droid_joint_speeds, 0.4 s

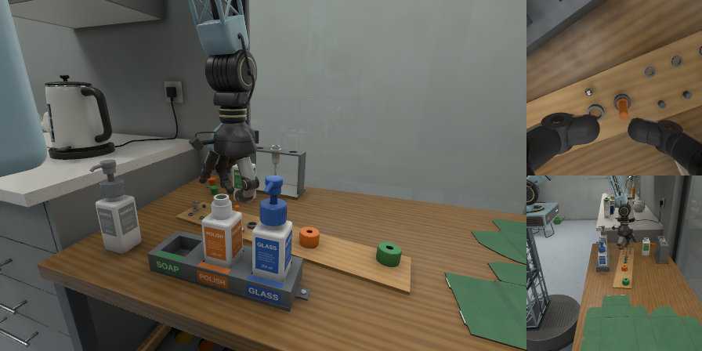R joints -13 50 -8 111 20 20 -66, 653 71 92, 0 1 -100, 57 82 0, 26, tips 0 -26 157, 30 123 159, 0 23 160, -30 124 157. Torso joints 643. Base. Camera 130 -193 339, 89 33 -32, 35 -94 0

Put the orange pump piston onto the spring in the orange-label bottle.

[-0.02, 0.07, -0.01, -0.10, -0.01, 0.04, 0.04, 0.83, 0.000, 0.000, 0.000, 0.000, 0.000, 0.000, 0.000, 0.000, 0.000, 0.000, 0.000, 0.000, 0.000, 0.000, 0.000, 0.000]
